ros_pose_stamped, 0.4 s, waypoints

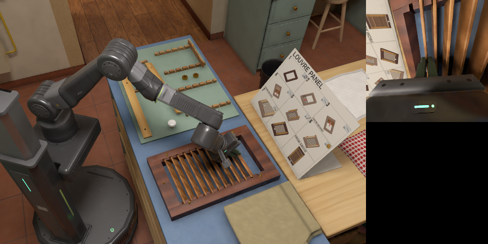R 91 -745 921, 40 -50 -77, -48 60 -64, 5. Base. Camera -695 -747 2001, 62 17 -76, 27 -96 0
pose: {position: {x: 0.0908, y: -0.7446, z: 0.9208}, orientation: {x: -0.309, y: 0.888, z: -0.322, w: 0.112}}
gripper: {position: 0.0048}
base: {forward: 0.0000, left: 0.0000, turn_left: 0.000}

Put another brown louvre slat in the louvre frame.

pose: {position: {x: 0.0943, y: -0.7496, z: 0.9129}, orientation: {x: -0.310, y: 0.888, z: -0.322, w: 0.112}}
gripper: {position: 0.0000}
base: {forward: 0.0001, left: 0.0000, turn_left: 0.000}
